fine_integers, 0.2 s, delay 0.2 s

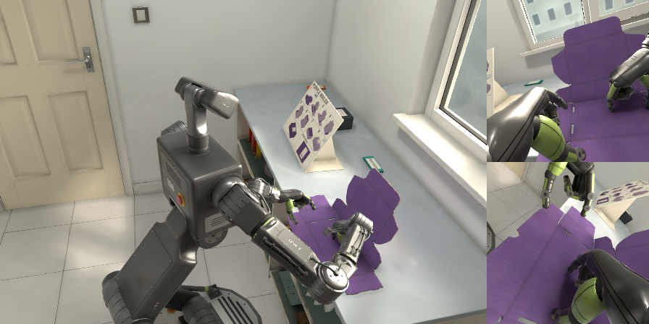R 439 -254 776, 5 -1 -100, 35 94 1, 46, tips 15 5 124, 15 88 125, 6 44 74, -10 40 66, -22 39 60. L 399 -96 825, 35 -44 -83, -93 -3 -37, 50, tips 15 -2 125, 15 -91 126, 6 -43 74, -10 -41 66, -21 -39 59. Base. Camera -444 -1024 1905, 43 70 -56, 86 -52 1
43897,-25436,77649,5504,30375,-52,4592,1545,482,12352,1536,8794,12485,623,4353,7450,-966,4009,6623,-2153,3894,5975,39891,-9620,82521,20237,-21505,9037,4970,1517,-241,12454,1511,-9097,12573,635,-4325,7396,-969,-4057,6551,-2132,-3894,5906,0,0,0

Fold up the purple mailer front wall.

43814,-25606,76531,5536,30430,-175,4768,1345,582,12452,1435,9412,12484,625,4355,7461,-1019,4011,6606,-2120,3899,5950,37130,-10637,82622,19367,-24382,9300,3459,1507,-1627,12472,1501,-7842,12589,634,-4380,7266,-967,-4044,6471,-2144,-3893,5830,2,-2,0
